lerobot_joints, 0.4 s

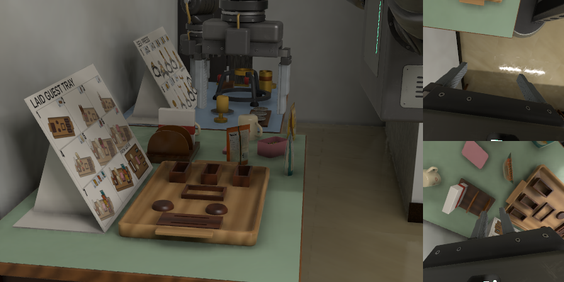R joints 118 48 -127 104 -71 15 98, 505 -395 212, -1 0 -100, -69 72 1, 26. L joints 142 50 -122 140 -72 28 -103, 360 321 324, 0 0 -100, -99 15 0, 110. Torso joints 745. Base. Camera 306 1332 546, 9 -96 -27, -99 -10 2
{"right_j1.pos": 118.0, "right_j2.pos": 48.2, "right_j3.pos": -126.7, "right_j4.pos": 103.5, "right_j5.pos": -71.3, "right_j6.pos": 14.6, "right_j7.pos": 98.1, "right_grip.pos": 24, "left_j1.pos": 142.3, "left_j2.pos": 49.6, "left_j3.pos": -122.3, "left_j4.pos": 139.9, "left_j5.pos": -72.2, "left_j6.pos": 28.1, "left_j7.pos": -103.5, "left_grip.pos": 100, "t1.pos": 744.9, "forward.pos": 0.0, "left.pos": 0.0, "turn_left.pos": 0.0}

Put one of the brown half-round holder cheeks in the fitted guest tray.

{"right_j1.pos": 116.6, "right_j2.pos": 46.9, "right_j3.pos": -127.8, "right_j4.pos": 101.2, "right_j5.pos": -69.4, "right_j6.pos": 14.0, "right_j7.pos": 79.3, "right_grip.pos": 24, "left_j1.pos": 142.2, "left_j2.pos": 49.7, "left_j3.pos": -122.3, "left_j4.pos": 139.9, "left_j5.pos": -72.2, "left_j6.pos": 28.1, "left_j7.pos": -103.5, "left_grip.pos": 100, "t1.pos": 744.9, "forward.pos": 0.0, "left.pos": 0.0, "turn_left.pos": 0.0}
